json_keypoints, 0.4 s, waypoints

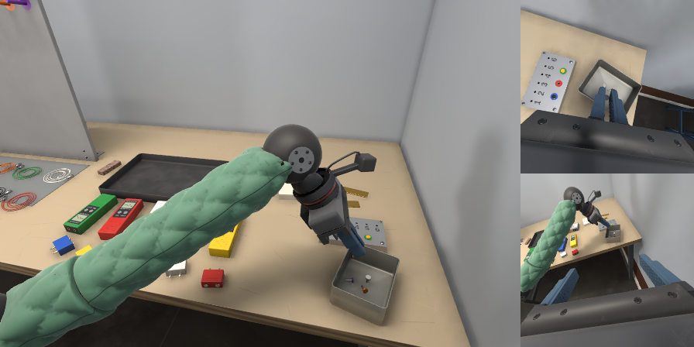R 572 -110 276, 57 66 -49, 74 -67 -3, 110. L 851 190 98, 47 -31 -83, -55 -83 0, 9. Camera 559 -88 479, 33 79 -52, 92 -40 -3
{"right": {"points": [503.2, -188.3, 334.5, 523.7, -66.1, 277.3, 620.3, -153.0, 274.0]}, "left": {"points": [795.0, 226.9, 197.1, 843.0, 177.9, 97.6, 858.9, 201.8, 97.7]}}

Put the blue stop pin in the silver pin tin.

{"right": {"points": [503.0, -188.1, 334.6, 523.5, -66.0, 277.3, 620.2, -152.9, 274.2]}, "left": {"points": [811.5, 219.1, 188.8, 859.9, 170.8, 89.3, 874.5, 192.7, 89.3]}}
